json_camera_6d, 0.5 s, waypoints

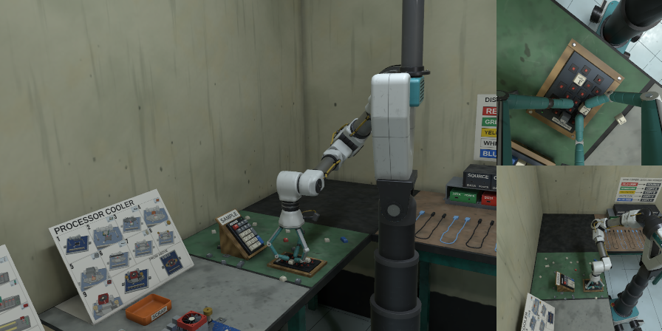R 153 340 1577, 6 97 24, -51 23 -83, 23, tips 0 -18 167, 15 9 167, -16 9 168. Base. Camera 724, -6 -97 -24
{"arm": {"position": [0.153, 0.340, 1.577], "rotation": [0.860, 0.069, -0.505, -0.507, 0.234, -0.830], "gripper": 0.023, "thumb": [0.000, -0.018, 0.167], "index": [0.015, 0.009, 0.167], "middle": [-0.016, 0.009, 0.168]}, "base": [0.000, 0.000, 0.000]}

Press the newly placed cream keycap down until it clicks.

{"arm": {"position": [0.151, 0.335, 1.571], "rotation": [0.860, 0.070, -0.506, -0.507, 0.234, -0.829], "gripper": 0.023, "thumb": [0.000, -0.018, 0.167], "index": [0.015, 0.009, 0.167], "middle": [-0.016, 0.009, 0.167]}, "base": [0.000, 0.000, 0.000]}
